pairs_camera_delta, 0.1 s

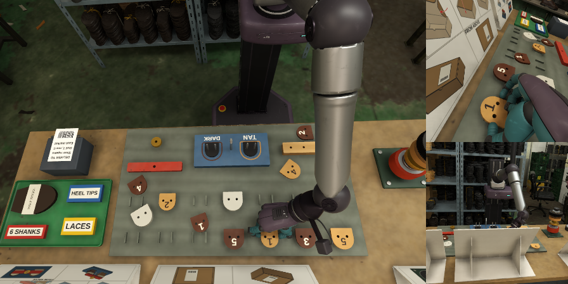R 159 269 706, 4 68 73, -100 -2 8, 30, tips 16 16 108, 16 78 109, 6 44 74, -10 40 66, -22 39 60. Base. Camera 1634, -7 -39 -92

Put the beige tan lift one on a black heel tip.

position x=+0 y=+1 z=+2 grip=-4 thumb thumb_x=+1 thumb_y=+4 thumb_z=-2 index index_x=+0 index_y=-2 index_z=-1 middle middle_x=+0 middle_y=+0 middle_z=+0 ring ring_x=+0 ring_y=+0 ring_z=+0 little little_x=+0 little_y=+0 little_z=+0 | base forward=+0 left=+0 turn_left=+0.0
